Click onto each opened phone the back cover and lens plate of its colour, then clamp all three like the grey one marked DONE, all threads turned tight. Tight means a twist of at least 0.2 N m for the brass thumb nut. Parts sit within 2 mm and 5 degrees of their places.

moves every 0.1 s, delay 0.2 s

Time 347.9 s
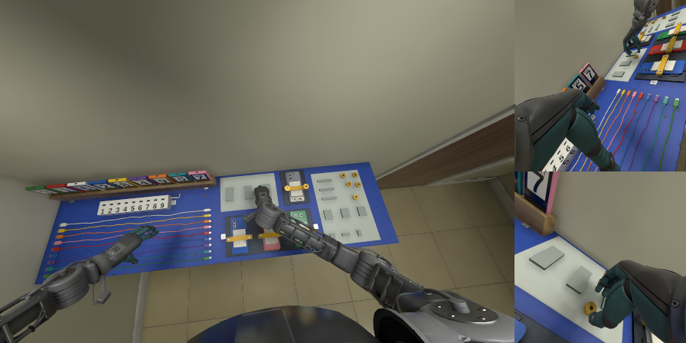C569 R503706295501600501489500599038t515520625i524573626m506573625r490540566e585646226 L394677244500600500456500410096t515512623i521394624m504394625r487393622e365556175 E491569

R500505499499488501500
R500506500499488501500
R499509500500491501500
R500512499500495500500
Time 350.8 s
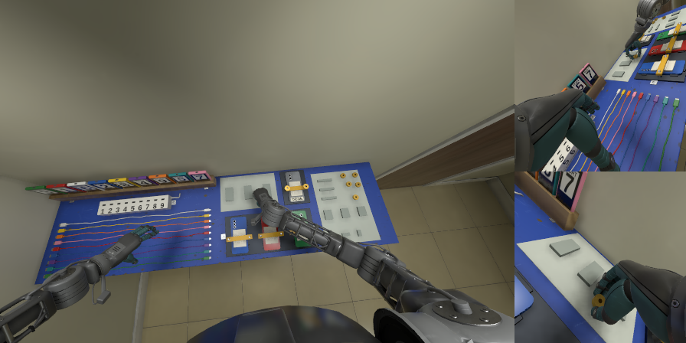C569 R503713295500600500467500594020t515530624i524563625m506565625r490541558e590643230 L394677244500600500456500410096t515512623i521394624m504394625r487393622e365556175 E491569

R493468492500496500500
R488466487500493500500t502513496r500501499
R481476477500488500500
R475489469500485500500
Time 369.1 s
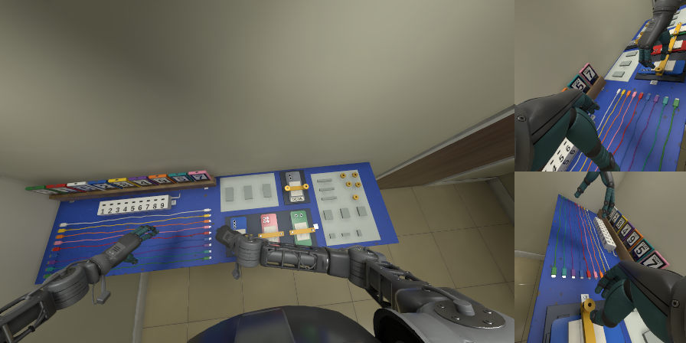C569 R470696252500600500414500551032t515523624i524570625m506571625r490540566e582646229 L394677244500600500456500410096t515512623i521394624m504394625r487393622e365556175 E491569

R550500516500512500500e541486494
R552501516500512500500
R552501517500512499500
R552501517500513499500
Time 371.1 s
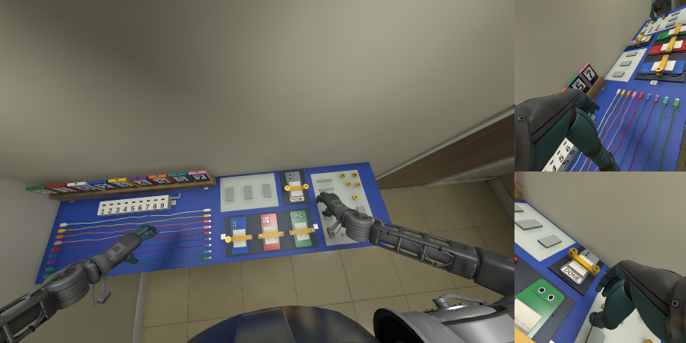C569 R576695285499600499483500599039t515520624i524574625m506573625r490540566e643592223 L394678244501600500456500410096t515512623i521394624m504394625r487393622e365556175 E491569

R553501517500512499500
R552500516500513499500
R552500516500513500500
R551501516500512500500
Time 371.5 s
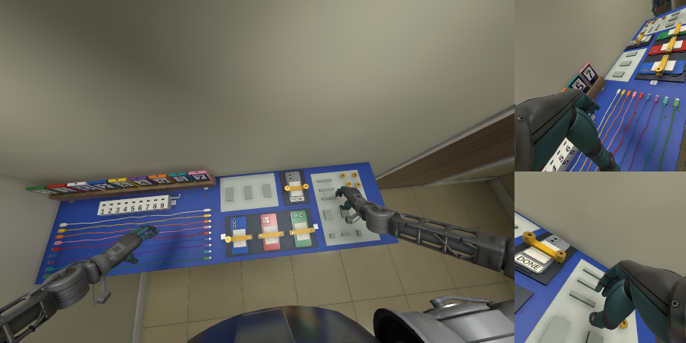C569 R598695292499600499500501600039t515520624i524574625m506573625r490540566e645580228 L394678244501600500456500410096t515512623i521394624m504394625r487393622e365556175 E491569

R544509514500510499500
R534521511500508499500
R521528506500505500500
R510525503500503500500e496530489
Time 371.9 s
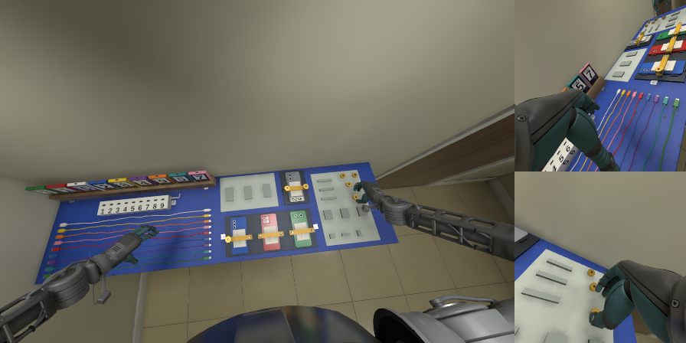C569 R619696298499600500518501598039t515520624i524574625m506573625r490540566e645575230 L394678244501600500456501410096t515512623i521394624m504394625r487393622e365556175 E491569

R504517501
R501508501
hold
hold
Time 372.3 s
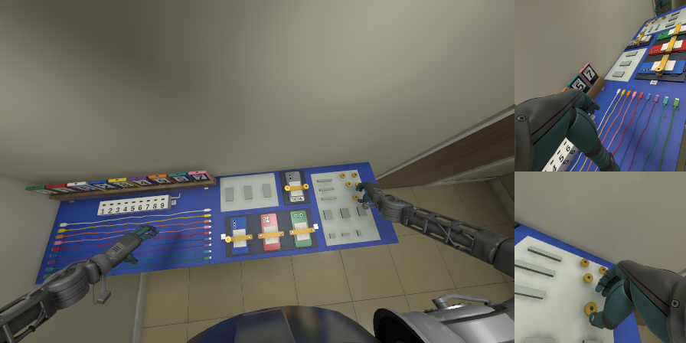C569 R625706300499600499523501597039t515520624i524574625m506573625r490540566e644587226 L394678244500600500456500410096t515512623i521394624m504394625r487393622e365556175 E491569

hold
R499503499501498500500
R499507499501497499500
R499512499501497499500
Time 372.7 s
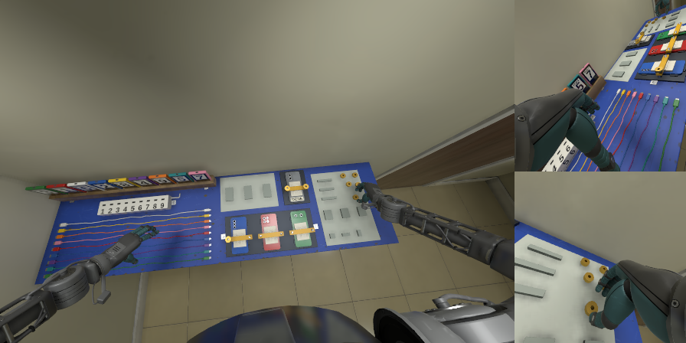C569 R625707300499600500523501597039t515520624i524574625m506573625r490540566e644588225 L394678244500600500456500410096t515512623i521394624m504394625r487393622e365556175 E491569

R500513500
R500512499
R500509500
hold
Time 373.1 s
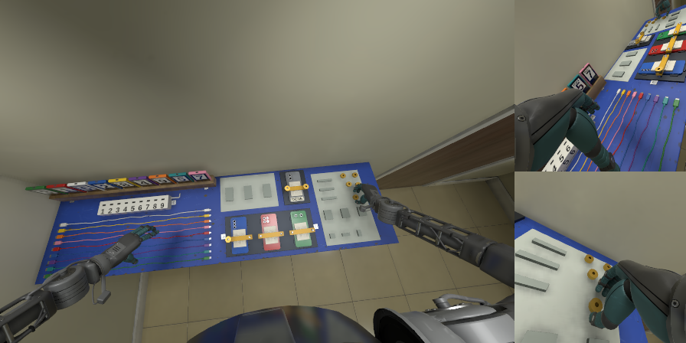C569 R625712300500600501519499598039t515520624i524574625m506573625r490540566e642592224 L394678244500600500456500410096t515512623i521394624m504394625r487393622e365556175 E491569

R500502500
hold
R500500500t500505500i500495500m500495500
hold
Rt500505500m500495500
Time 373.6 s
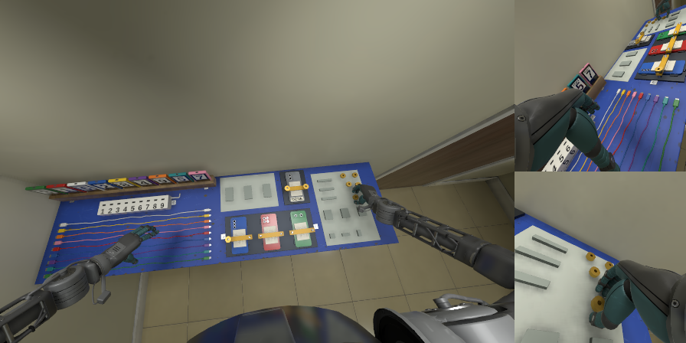C569 R625714300501600501519499598038t515520624i524574625m506573625r490540566e642595223 L394678244500600500456500410096t515512623i521394624m504394625r487393622e365556175 E491569

Rt500504500i500495500m500495500
Rt500504500m500495500
Rt500504500i500495500m500495500
Rt500504500i500495500m500495500
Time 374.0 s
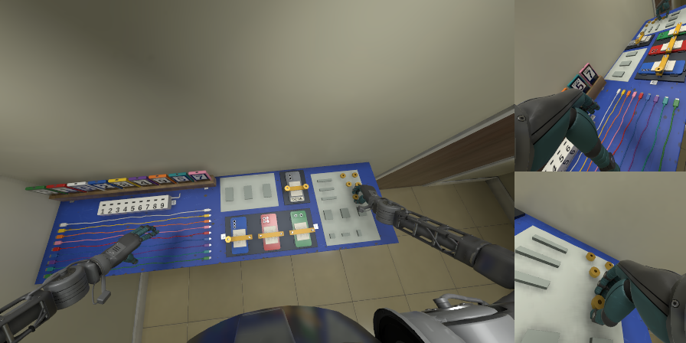C569 R625713300500600501519499598026t515526624i524567625m506566625r490540566e642595223 L394678244500600500456500410096t515512623i521394624m504394625r487393622e365556175 E491569

Rt500499500i500495500m501500500
Rt500501500i500499500m500499500
Rt501507498i499499499m500497498r500500499
Rt501513497i499498499m500495498r500500497
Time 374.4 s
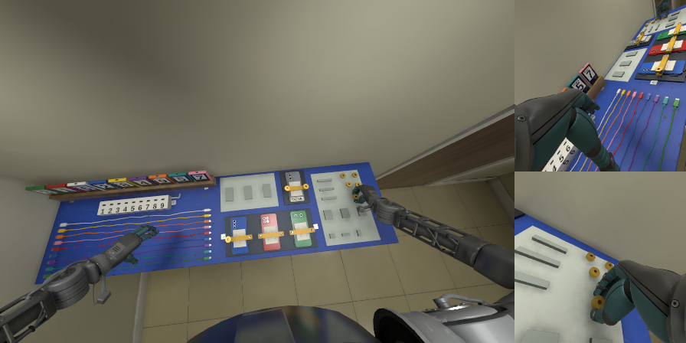C569 R625713300501600501519499598023t515526625i524563626m506564626r490540566e642595223 L394678244500600500456500410096t515512623i521394624m504394625r487393622e365556175 E491569

Rt501511497i499497499
Ri500496499r500500497
Rr500500497
hold
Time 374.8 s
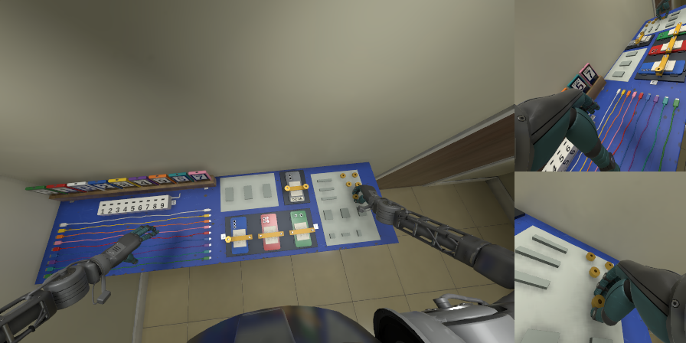C569 R625713300501600501519499598021t515528624i524564625m507564625r490540563e642595223 L394678244500600500456500410096t515512623i521394624m504394625r487393622e365556175 E491569

Rt500508498m499494498r500500497
hold
R500497500i499496499r500501497
R500491500
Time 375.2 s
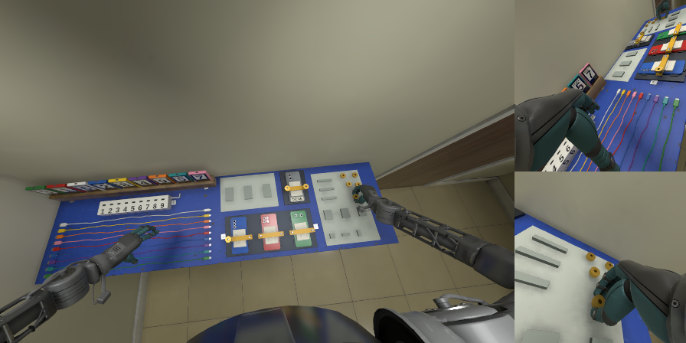C569 R625713300501600501519499598021t515528624i524563625m506564625r490540560e642595223 L394678244500600500456500410096t515512623i521394624m504394625r487393622e365556175 E491569

R500483500500499500500
R498476499t500509498m500495498r500501498
R495468498500497500500
R488462496500495500500
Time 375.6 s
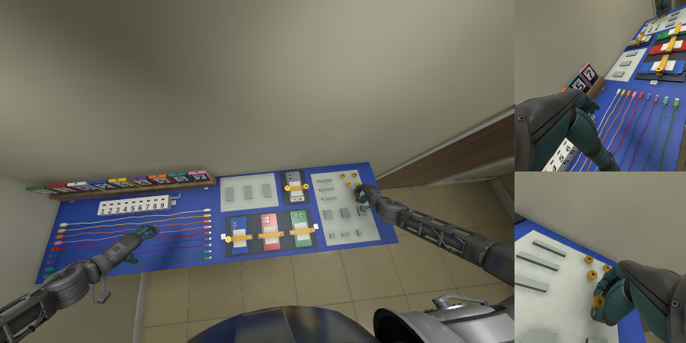C569 R625709300500600501519499598021t515528624i524563625m506564625r490541557e643591224 L394678244501600500456500410096t515512623i521394624m504394625r487393622e365556175 E491569

R478468493500491500500
R466483489500486500500t500511498i499495499m500494498r500501500
R459495486499483501500t500512497
R456499485499481501500t500513497i499494498m500493497
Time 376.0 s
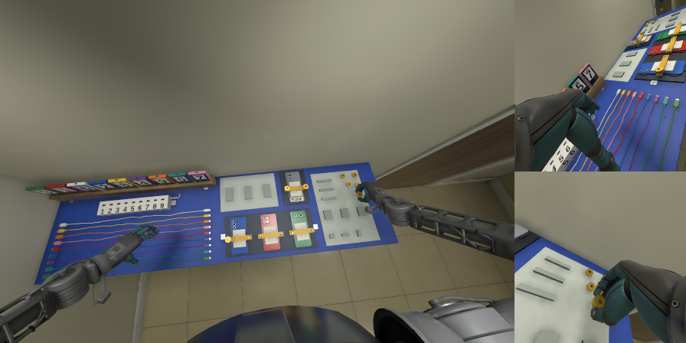C569 R618695297501600501509499600020t515528624i524563625m506564625r490542556e645573231 L394678244501600500456501410096t515512623i521394624m504394625r487393622e365556175 E491569

R455500486500481500500t500510497i499495498m500494497
R455500486500481500500t500508498i499497499m500495498
R455500486500481500500
R455500486500481500500
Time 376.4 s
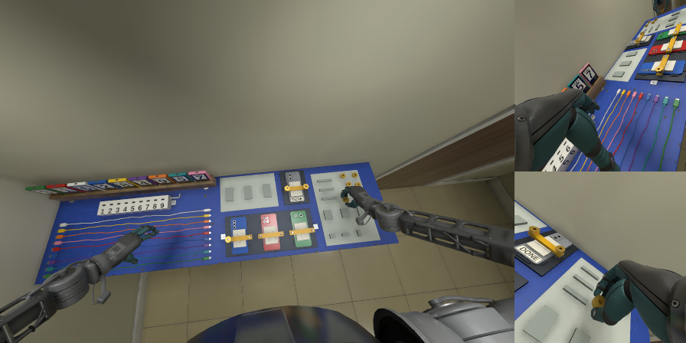C569 R599695291501600501482499598020t515528624i524562625m506564625r490543556e645574231 L394678244500600500456500410096t515512623i521394624m504394625r487393622e365556175 E491569

R454500485500481501500
R455500485500481501500
R456500486500481500500
R455500486500481500500
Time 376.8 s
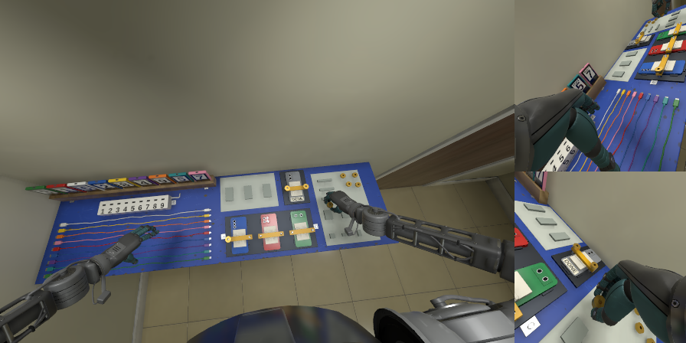C569 R580695285500600501455499590021t515528624i523563625m506564625r490543556e645582227 L394678244500600500456500410096t515512623i521394624m504394625r487393622e365556175 E491569

R455500486500481500500
R455500485500481500500
R455500485500481500500
R455500486500480501500
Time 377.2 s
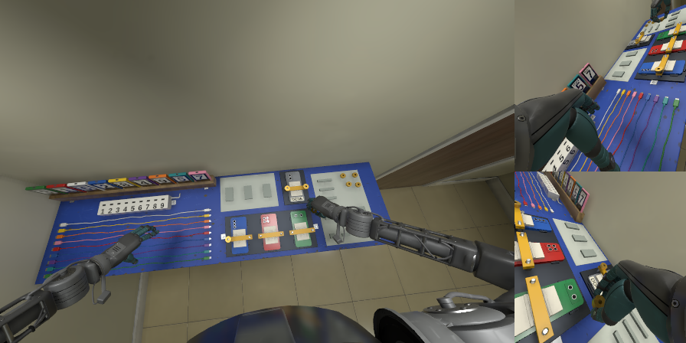C569 R561695279500600501433500574021t515528624i523563625m506564625r490543556e642592226 L394678244500600500456500410096t515512623i521394624m504394625r487393622e365556175 E491569

R455499486500480500500t500510498i500496499
R456499486500481500500t500512497i500495498m500494498
R455500485500481500500t500510498
R456500485500481500500t500509498i499497499m500495498
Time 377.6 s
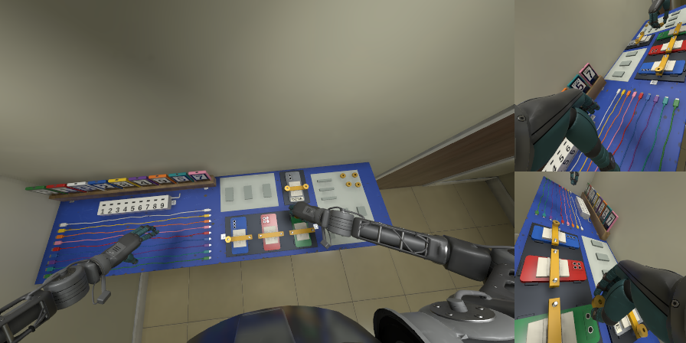C569 R542695273501600501415500552020t514528624i524563625m506564625r490543556e637602230 L394678244500600500456500410096t515512623i521394624m504394625r487393622e365556175 E491569

R455500485500481500500
R456500485500481500500t501509498
R456500486500481500500
R456499486500481500500e469521525
